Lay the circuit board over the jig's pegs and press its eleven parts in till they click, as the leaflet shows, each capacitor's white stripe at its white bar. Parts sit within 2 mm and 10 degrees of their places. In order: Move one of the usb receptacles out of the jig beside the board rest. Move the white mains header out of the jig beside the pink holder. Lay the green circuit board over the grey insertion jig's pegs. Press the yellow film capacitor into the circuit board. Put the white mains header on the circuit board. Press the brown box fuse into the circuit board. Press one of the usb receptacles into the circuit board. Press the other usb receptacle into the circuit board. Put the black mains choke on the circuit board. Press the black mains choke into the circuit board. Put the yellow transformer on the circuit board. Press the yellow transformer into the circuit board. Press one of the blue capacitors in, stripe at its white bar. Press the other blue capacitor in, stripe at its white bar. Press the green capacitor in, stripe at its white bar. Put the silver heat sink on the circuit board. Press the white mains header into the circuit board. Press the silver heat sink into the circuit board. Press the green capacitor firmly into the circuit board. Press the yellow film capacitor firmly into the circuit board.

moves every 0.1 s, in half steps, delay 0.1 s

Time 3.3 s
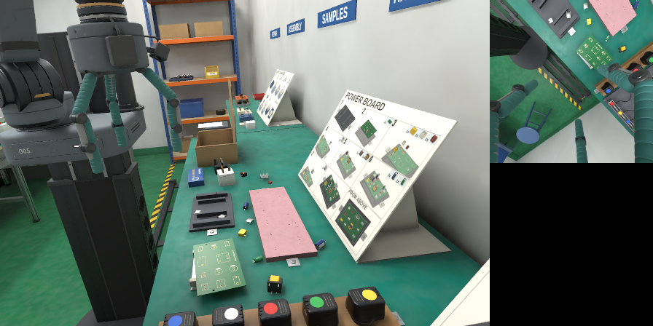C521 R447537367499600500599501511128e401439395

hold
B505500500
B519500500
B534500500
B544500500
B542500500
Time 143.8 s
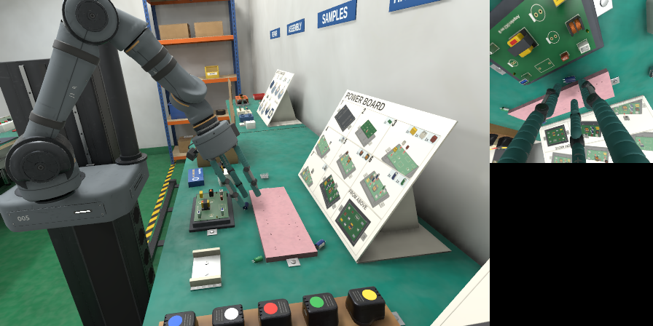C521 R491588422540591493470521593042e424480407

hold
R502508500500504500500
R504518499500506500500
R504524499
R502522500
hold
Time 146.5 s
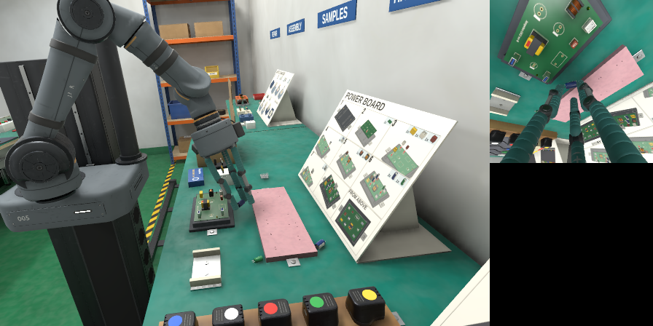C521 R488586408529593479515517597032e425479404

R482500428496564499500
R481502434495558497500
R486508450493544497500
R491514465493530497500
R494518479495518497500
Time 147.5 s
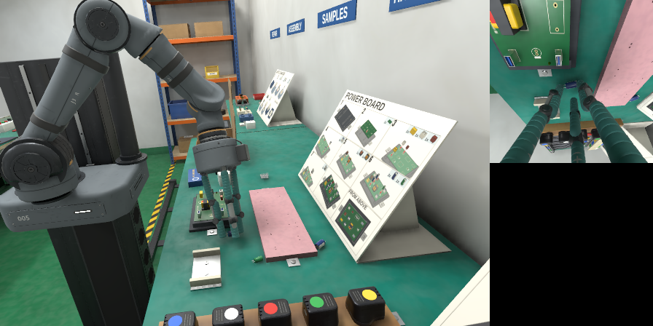C521 R483593389513591461566521572032e432485403

R500500500
hold
R500500500500500500510
R500500500500500500509
hold
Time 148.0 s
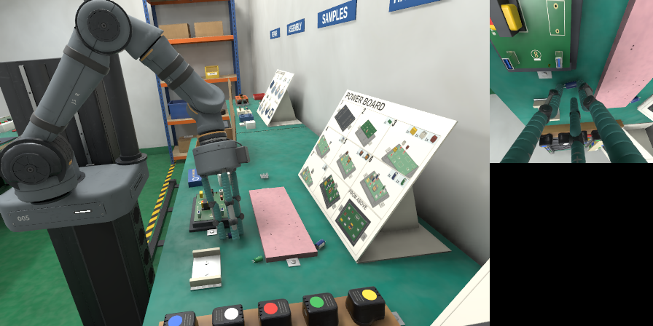C521 R483593389514591461566521572037e432485403

R500502502
R500500502
R500486502500496502500
R500474502503490504485
R502478502504474511500
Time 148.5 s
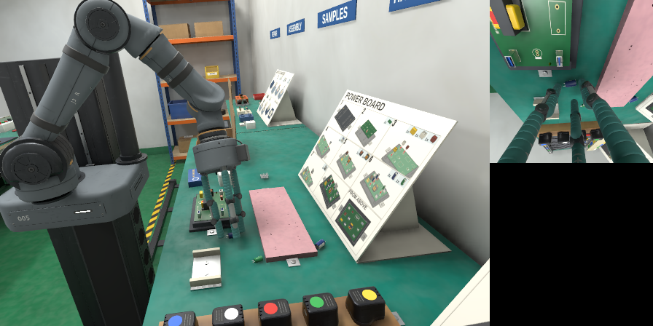C521 R483590389514592463563521575038e431483402

R504488501506456521500
R507498505507442525500
R507500505509436527500
R505500505509434525500
R505500505510434522500
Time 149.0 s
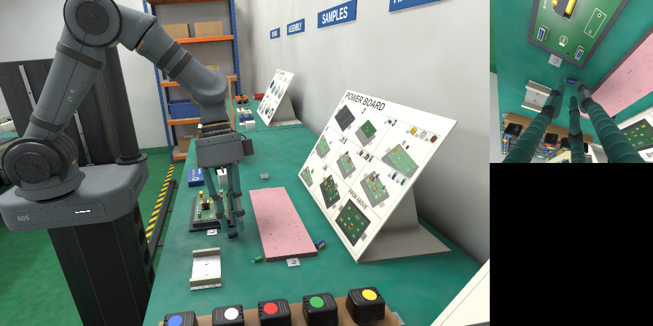C521 R484589390509596475513523596027e431482398

R505500505512432520500
R505500503512430518500
R507502503513430516500
R507502505513432514500
R505500505512436512500
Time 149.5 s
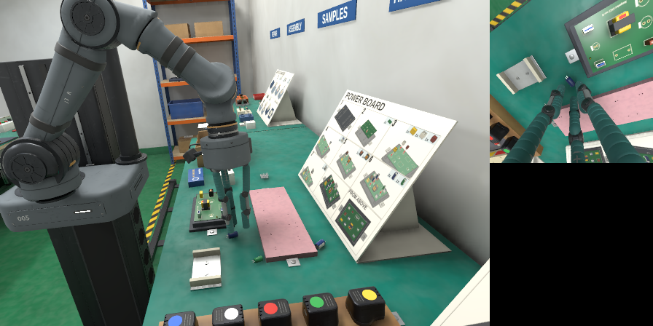C521 R486589391504600491450510586027e434483393

R505500505512442510500
R502500502511458506500
R502500502507472503500
R502500500504486499500
hold
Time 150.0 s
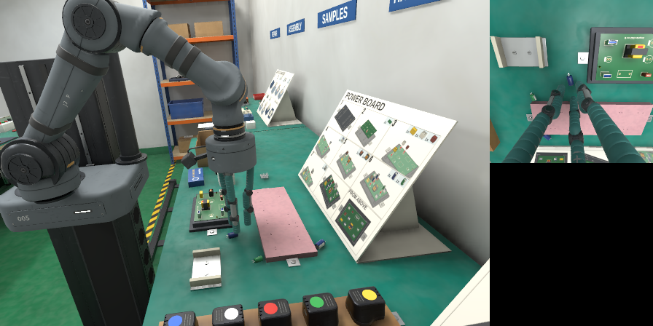C521 R486589392500600500424500565027e436484390

R500500500500500500500
hold
hold
R498510500500498500500
R498520500
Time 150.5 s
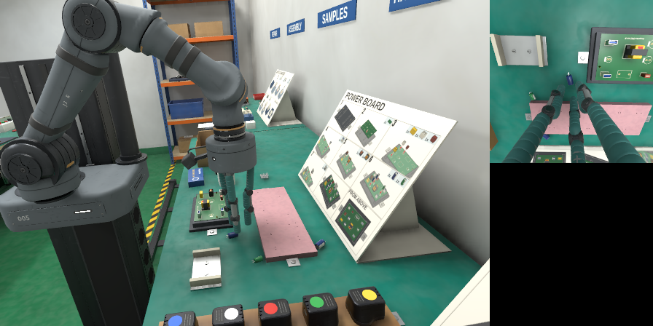C521 R486590392500600500423500564027e436484390

R498524500
R500522502
hold
R500504500
hold
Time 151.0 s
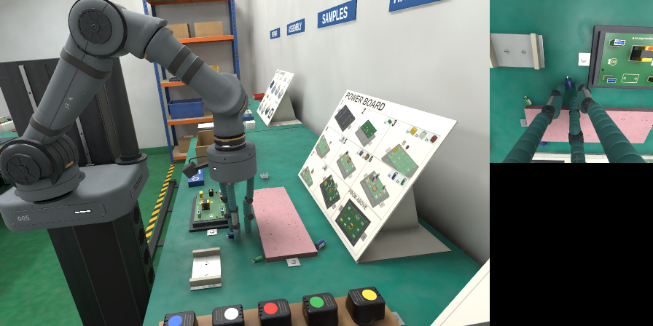C521 R486594392500600500423500564027e437486391

R500500500500500500487
hold
hold
hold
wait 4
R500484500
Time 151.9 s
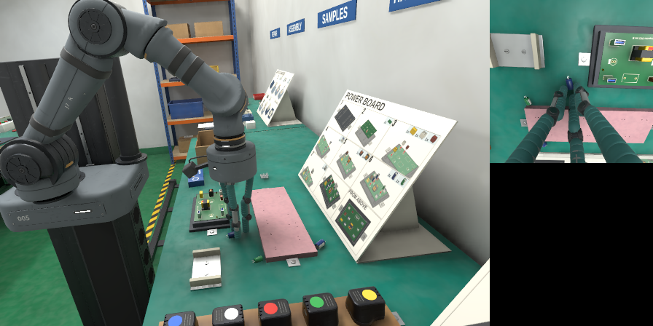C521 R486594393500600500423500564016e438486391

R504468501500502498500
R534462506500506492500
R567470511503510483500
R592484515504514477500
R605494516506518470500
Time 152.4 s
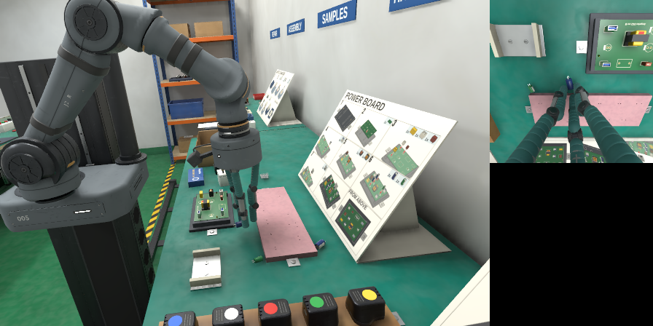C521 R496587394509600501427506568016e438485392

R609498518508518468500
R609498516508518468500
R601498515507516472500
R584500514508512476500
R559506509504508481500
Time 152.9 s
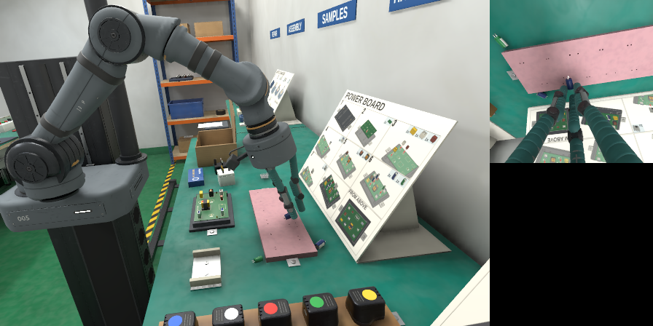C521 R523586398534594503441518579016e446491393

R533512504504506487500
R515508501
hold
hold
hold
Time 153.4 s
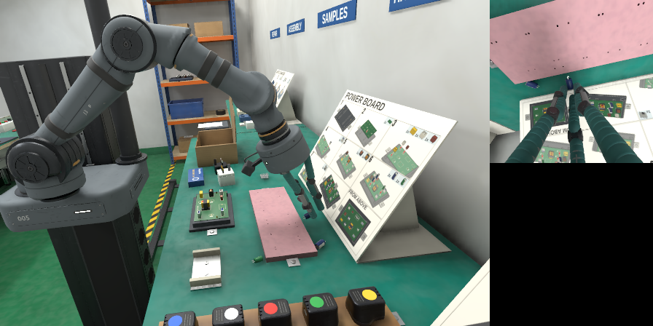C521 R530588399540591504446520581016e447493393

R498508500
R498514500
R494512499
R492504500
hold
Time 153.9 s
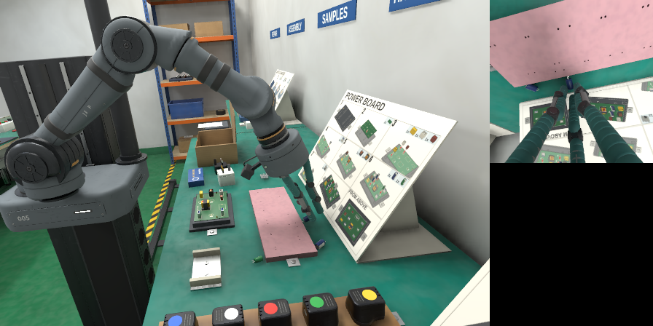C521 R529590399541591504446520581016e447493393

R496500501498500502500
R496498499498500513500
R494494499498500523500
R494492499497500527500
R494494499497500527500
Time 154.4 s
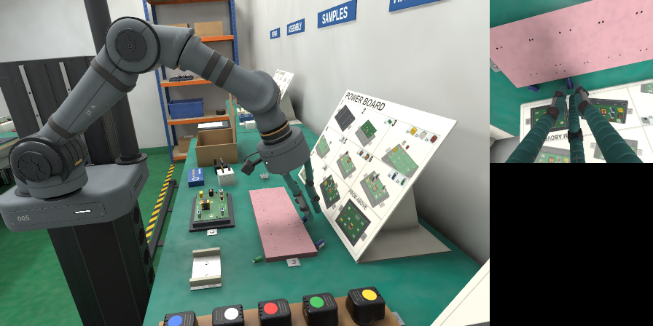C521 R528589399530595503443515581016e452495395

R492496500495500527500
R492496500495500527500
R492498500495500527500
R492500500497500525500
R494502499497500517500
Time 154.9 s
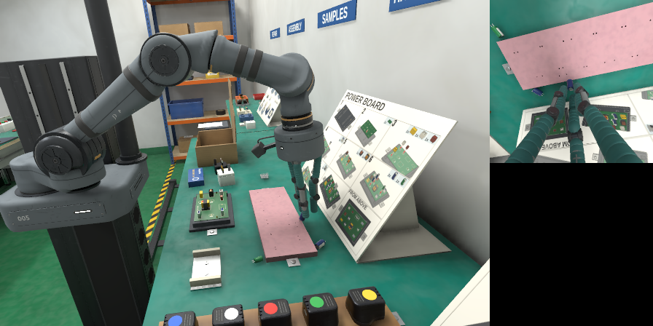C521 R526587399505600500441503581016e465504400

R496502501499500506500
R498502500
hold
R500500500
R502490502
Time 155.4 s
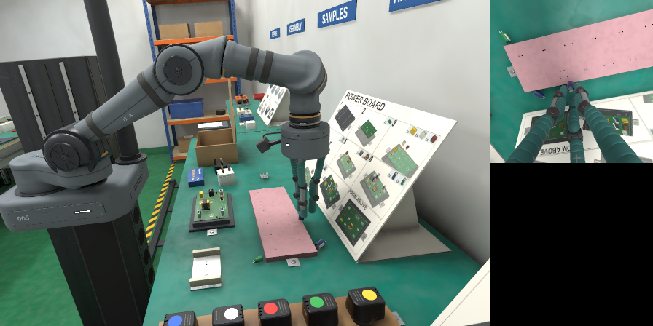C521 R525587399500600500441500581016e466505401

R500478502500500500493
R496466503500502500500
R489462504498510500500
R461472518496534499504
R431488532494556499500
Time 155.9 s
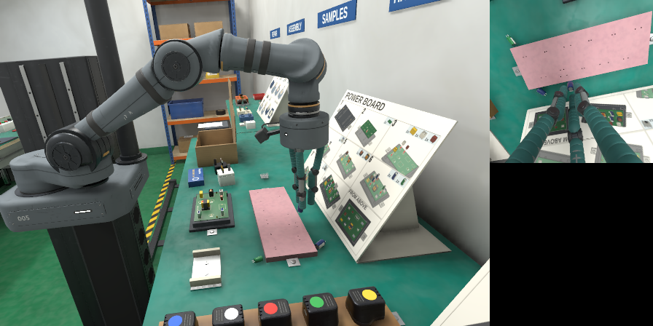C521 R523580400500600499446501584015e462500402

R412496538494570499500
R406498541496576499500
R406500541495578497500
R404500541493578497500
R404500541493578497500
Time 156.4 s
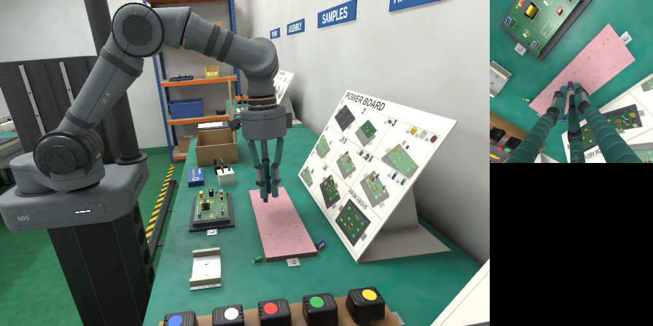C521 R500579410502600492509508599015e442484407

R404500543495578495500
R404500541495578495500
R406502541495576493500
R419504536495568493500
R432506529497556494500
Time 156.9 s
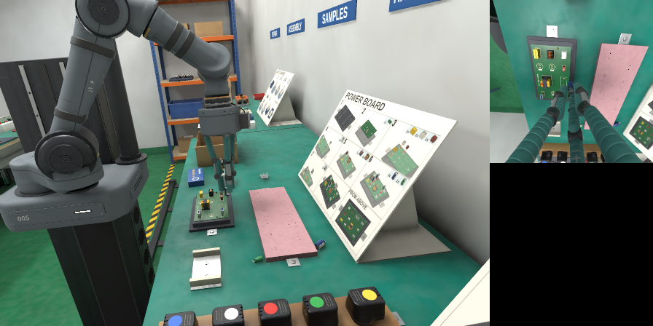C521 R475579421502599485572509569015e427476411

R457512519498538498500
R478520510498520500500
R493516505500508500500
hold
hold
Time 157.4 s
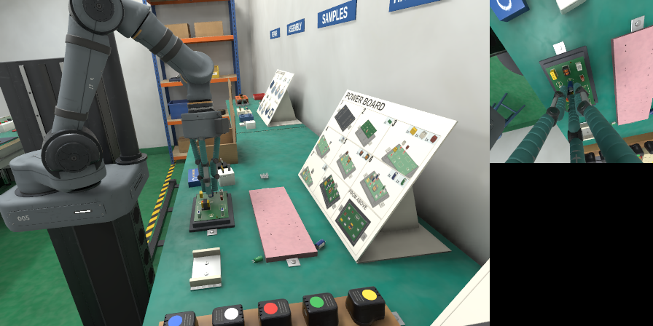C521 R467583425501599483586508550015e425475413

hold
R504504499500490502500
R504508497500482502500
R504508497
R500506500500496500500
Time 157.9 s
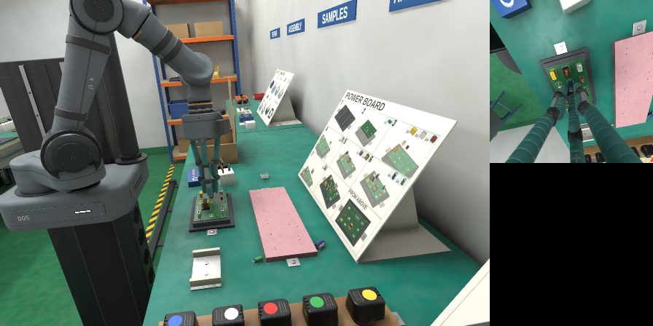C521 R467584425501599483582509557015e426476413

R500506500
R500508500
hold
hold
R500502500500500500500
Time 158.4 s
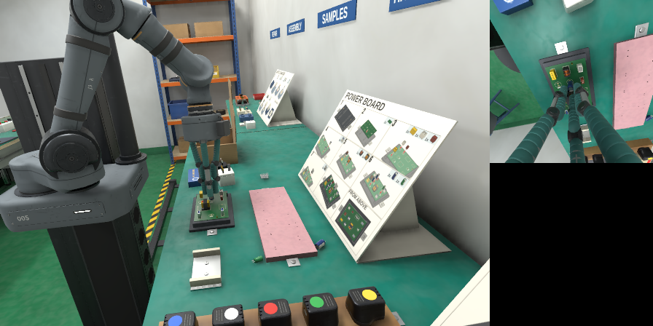C521 R467584425502599484582508557015e426476413

R500498500502500500500
R500496500508496500500
R500496498513494502500
R500502498511496502500
R500506500
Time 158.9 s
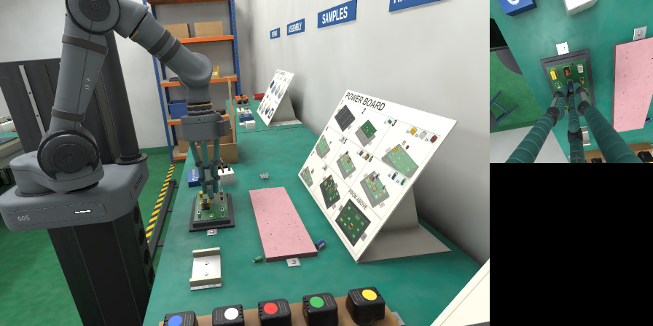C521 R467584425501599490580505560015e424475410

R500508502
R500506500
hold
hold
R500506502
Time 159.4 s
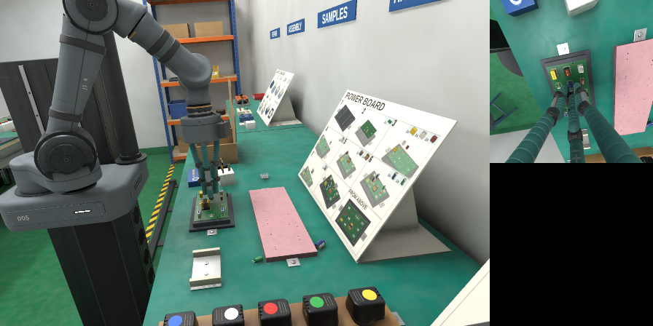C521 R467584425501600491580505560015e425475410

R500504502500498502500
R500502502500486500500
R498502500500476500500
R497502496500482500500
R499502494
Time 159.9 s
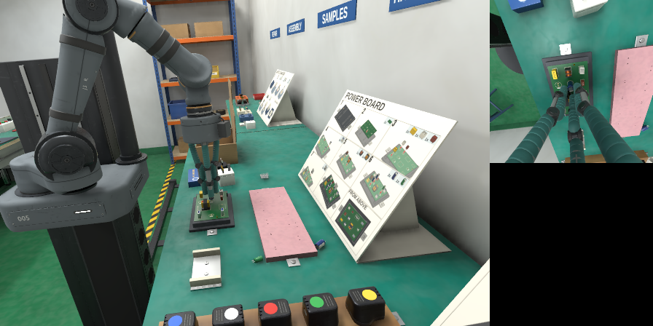C521 R467584425502600491573505569015e424475409

R501502494500512500500
R503502495500526500500
R504502499498532500500
R505502503498530500500
R501500504500520500500
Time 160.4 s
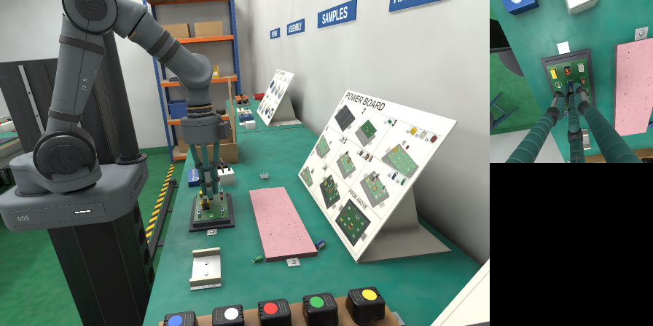C521 R468585424500600491583505555015e426476410

R501500504502506498500
R501500504500488498500
R501500504500476500500
R500502502500482500500
R500504498
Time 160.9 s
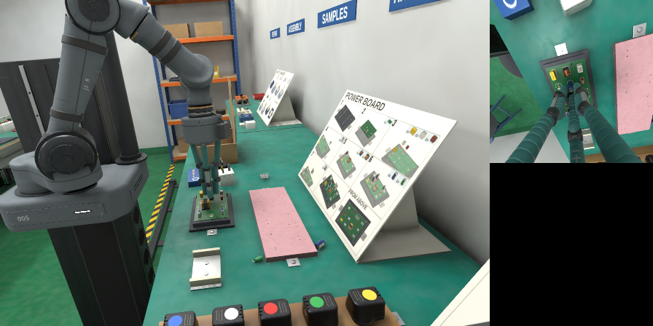C521 R468585425501600490580505559015e425475410

hold
hold
hold
R500504502498500500500
R500510502496500501500
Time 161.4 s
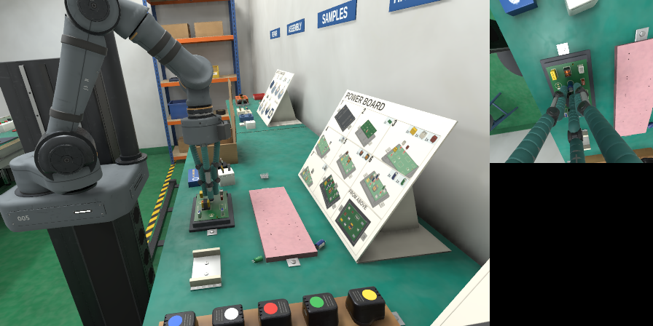C521 R467585425501600490580505560015e426476410

R502512502496500501500
R502516502
R502516500
hold
R502508500
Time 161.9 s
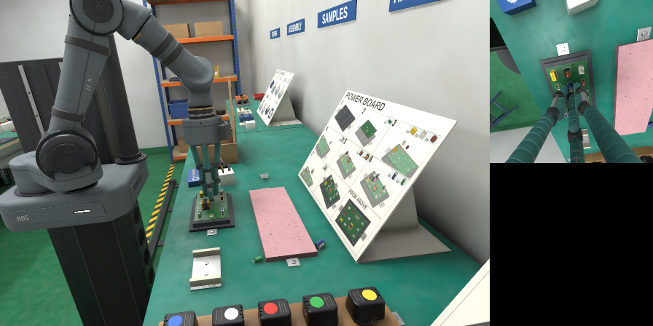C521 R467586425501599488580507560015e427476412

R500502500
R500498500
R500496500
hold
hold
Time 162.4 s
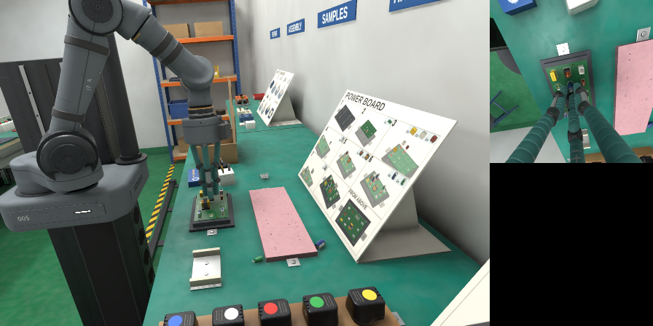C521 R467585425500599489580507560015e426476411

hold
hold
R500502502500500500510
R500502502500500500506
hold
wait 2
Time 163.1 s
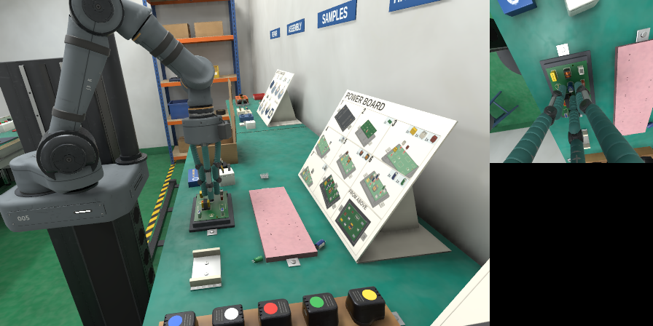C521 R468586425500599488580507560022e426476411

R499502504
R498498511
R498484511
R506468501500494500508
R530466478502474500500
R559474458504452499500
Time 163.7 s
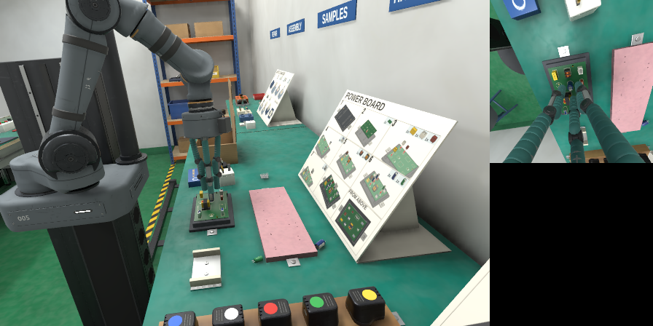C521 R470580425502599489575506566029e425475410

R580488442504438499500
R587498436504430499500
R589500436504426497500
R591500435503424495500
R591500435501424494500
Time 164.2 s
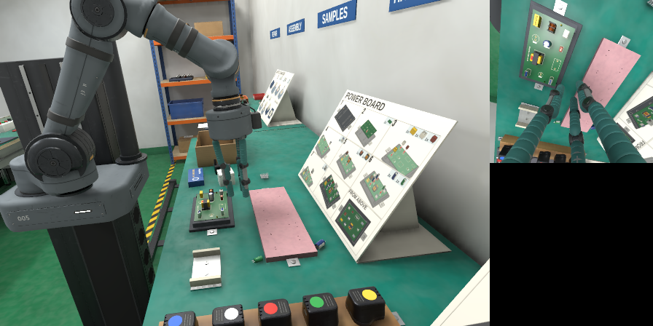C521 R492579409507600496521502598030e435480401

R591500433500426492500
R591498435500426490500
R589498436498426488500
R589500436497426486500
R589502436495426487500
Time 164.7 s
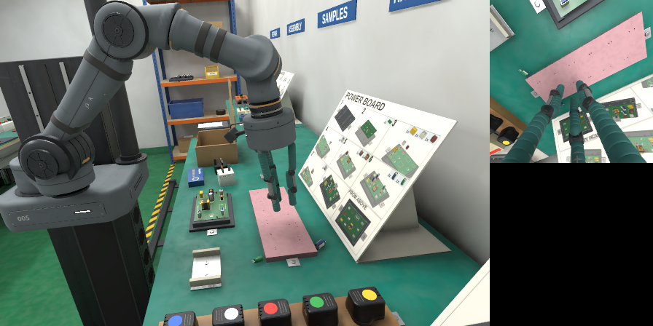C521 R516579391514599504454503589029e449490392

R584504441495434487500
R572510453496444489500
R549524468496462491500
R528538484497478494500
R511542494
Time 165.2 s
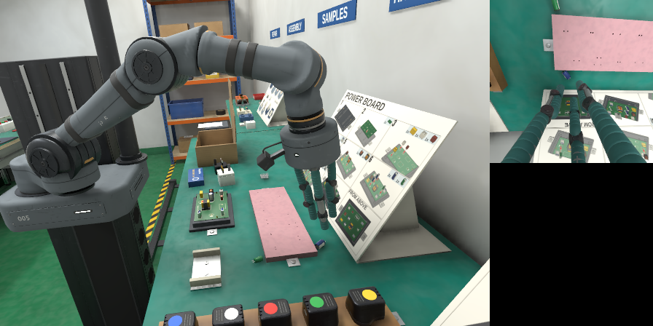C521 R531584380518598508421509561030e460504385

R504536499
R500520500
R500506500500500498500
R500500502
hold
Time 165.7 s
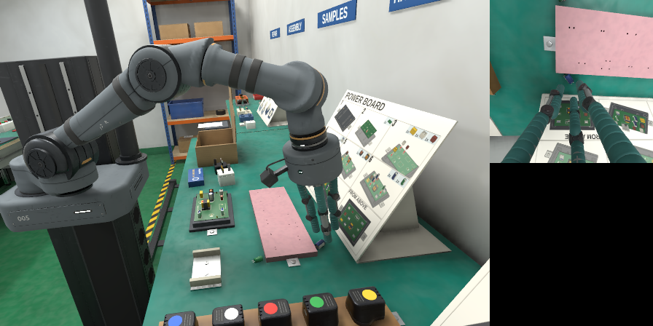C521 R532589380519598508421511560029e461506384

R500502500
R500510498
R497518496
R498522498
R500522498
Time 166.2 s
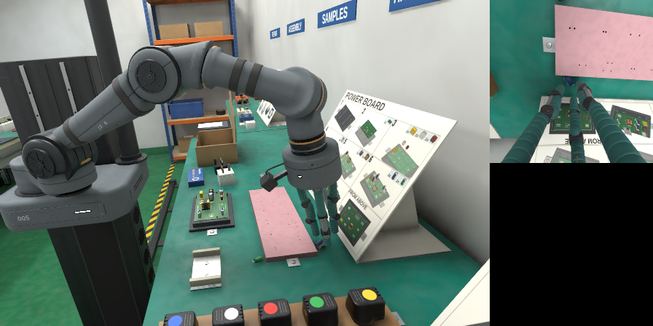C521 R532592379519598508421511560029e461506384

R500514500
hold
hold
R500500500500500500484
hold
hold
